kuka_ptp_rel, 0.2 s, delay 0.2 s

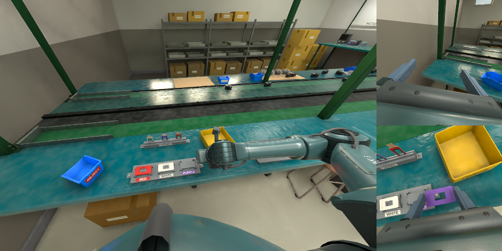R joints 65 47 -90 129 -148 84 87, 425 -153 77, 55 -2 -83, -3 -100 0, 70. L joints -31 15 92 110 -81 60 -61, 167 659 240, 93 35 -9, 33 -93 -19, 110. Torso joints 345. Base. Head -10 40. Camera 113 -15 533, 75 -14 -64, -18 -98 0

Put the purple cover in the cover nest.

R: PTP_REL {A1 -0.67, A2 -2.55, A3 -0.32, A4 -1.60, A5 -0.86, A6 0.56, A7 0.44}
R: GRIP(64.8)
